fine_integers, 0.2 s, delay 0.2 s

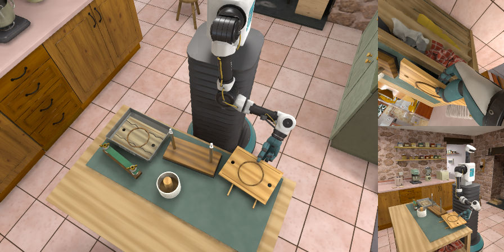R 298 -470 45, -26 -97 -2, 0 2 -100, 6, tips 15 37 123, 22 58 124, 6 58 124, -10 43 56, -22 42 51. Base. Camera 236 -1026 1167, -24 47 -85, 92 38 -5
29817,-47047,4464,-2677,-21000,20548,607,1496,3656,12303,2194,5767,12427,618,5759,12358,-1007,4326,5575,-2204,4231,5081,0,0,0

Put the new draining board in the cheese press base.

29821,-47006,6917,-2258,-18151,22916,0,1905,6779,10686,2085,4294,11861,527,4401,11716,-1019,4351,5562,-2167,4231,5071,-13,11,0
